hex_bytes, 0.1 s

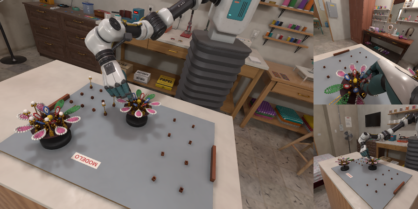R -42 346 485, 51 86 3, 20 -9 -98, 4, tips 15 34 125, 15 62 126, 7 44 70, -10 41 62, -21 40 57. Base. Camera 475, 10 60 79, 99 -16 0

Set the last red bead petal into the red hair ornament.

7F17F4805800800800FFF800800800800800800800800800800800800800800800800800800
